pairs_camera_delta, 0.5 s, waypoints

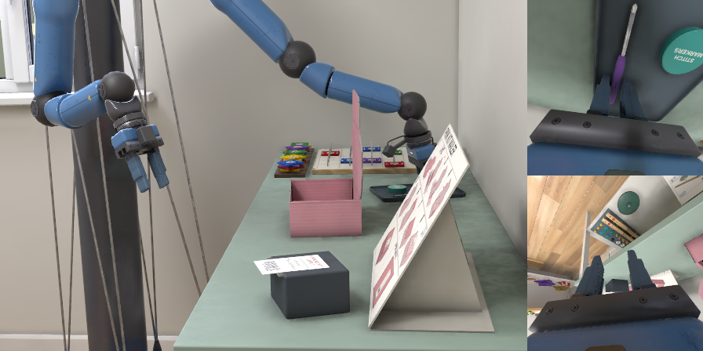R -234 17 1834, 37 92 -15, 70 -17 70, 40. L 427 37 2229, 24 94 22, -14 -19 97, 20. Base. Camera 517, -4 -98 -20

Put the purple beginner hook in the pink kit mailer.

R: position x=+1 y=+0 z=+0 | L: position x=+0 y=+0 z=+0 rotation rx=+0.2 ry=+0.0 rz=+0.2 grip=-8 | base forward=+0 left=+0 turn_left=+0.0
